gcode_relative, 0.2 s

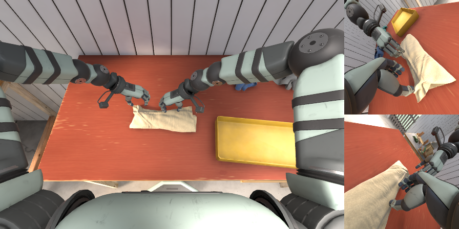R 460 3 912, 0 0 -100, 0 100 0, 42, tips 12 12 105, 18 66 105, 3 67 105, -11 67 102. L 483 141 925, 1 -1 -100, -12 99 -1, 44, tips 12 -11 105, 18 -68 106, 3 -68 105, -11 -68 102. Base. Head 0 62. Camera 120 1 1515, 47 0 -88, 0 -100 0

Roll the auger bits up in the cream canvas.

T1 G91 G1 X-7.1 Y8.8 Z-4.7 A0.0 B0.0 C0.0 S42.0
T2 G91 G1 X-2.0 Y5.8 Z4.9 A-0.1 B0.0 C1.3 S44.1
